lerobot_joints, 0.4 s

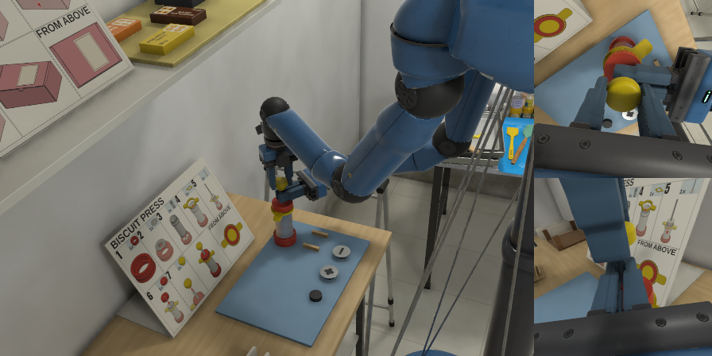R joints -5 4 63 103 -53 64, 543 0 176, 55 83 -7, 83 -55 0, 9. L joints -25 26 79 0 -105 167, 542 -1 223, 0 0 -100, -62 -78 0, 38. Torso joints 845. Base. Camera -199 1106 1165, 48 -67 -57, -84 -53 -8
{"right_j1.pos": -5.2, "right_j2.pos": 4.1, "right_j3.pos": 62.9, "right_j4.pos": 103.1, "right_j5.pos": -52.9, "right_j6.pos": 64.0, "right_grip.pos": 10, "left_j1.pos": -25.0, "left_j2.pos": 26.3, "left_j3.pos": 78.6, "left_j4.pos": 0.1, "left_j5.pos": -105.0, "left_j6.pos": 166.5, "left_grip.pos": 41, "t1.pos": 845.0, "forward.pos": 0.0, "left.pos": 0.0, "turn_left.pos": 0.0}

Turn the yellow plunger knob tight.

{"right_j1.pos": -5.3, "right_j2.pos": 4.2, "right_j3.pos": 62.8, "right_j4.pos": 103.2, "right_j5.pos": -52.9, "right_j6.pos": 63.9, "right_grip.pos": 0, "left_j1.pos": -25.0, "left_j2.pos": 26.4, "left_j3.pos": 78.4, "left_j4.pos": 0.1, "left_j5.pos": -104.9, "left_j6.pos": 123.1, "left_grip.pos": 34, "t1.pos": 844.9, "forward.pos": 0.1, "left.pos": 0.0, "turn_left.pos": 0.0}
